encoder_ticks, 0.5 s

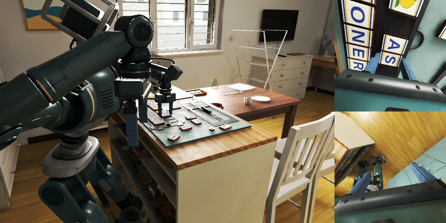R joints 158 78 -122 118 -61 114 -138, 301 -361 297, 0 0 -100, 0 -100 0, 110. L joints 66 96 -80 126 -96 77 -28, 298 406 33, 0 -1 -100, 86 51 -1, 55. Torso joints 406. Base. Camera 403 -843 522, -7 93 -36, 100 7 0
3850,2936,655,3389,1349,3350,481,110,2801,3145,1133,3485,957,2925,1725,55,406,0,0,2048

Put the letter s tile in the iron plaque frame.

3850,2936,655,3388,1350,3350,481,110,2799,3149,1131,3488,953,2915,1725,70,406,0,0,2048
